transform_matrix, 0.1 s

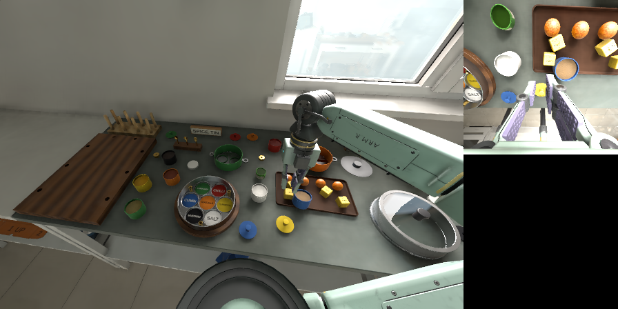R 576 -120 112, -15 0 -99, 1 -100 0, 18. Base. Camera 237 12 552, 70 10 -70, 14 -99 0
matrix: 0.989 0.005 -0.148 0.576 0.006 -1.000 0.003 -0.120 -0.148 -0.003 -0.989 0.112; gripper: 0.018
base: 0.000 0.000 0.000

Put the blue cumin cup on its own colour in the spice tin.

matrix: 0.986 0.005 -0.165 0.582 0.005 -1.000 0.000 -0.146 -0.165 -0.001 -0.986 0.100; gripper: 0.058
